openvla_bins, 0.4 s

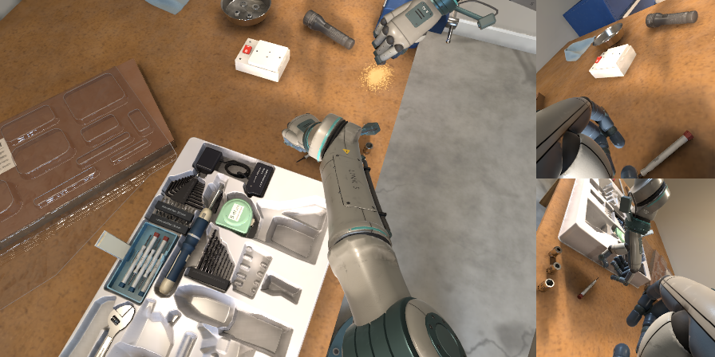R 252 -254 754, -22 28 93, -80 50 -34, 8, tips 18 29 104, 18 67 105, 7 36 87, -8 31 78, -19 32 71. L 95 -73 793, 11 40 91, 46 79 -40, 8, tips 17 -28 104, 18 -67 105, 6 -36 87, -9 -31 79, -18 -32 70. Camera 738, -2 -44 -90

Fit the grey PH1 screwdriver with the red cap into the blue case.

128 128 128 128 128 128 21 128 128 128 128 128 128 128 128 128 128 128 128 128 128 128 131 129 141 128 130 130 22 128 128 128 128 128 128 128 128 128 128 128 128 128 128 128
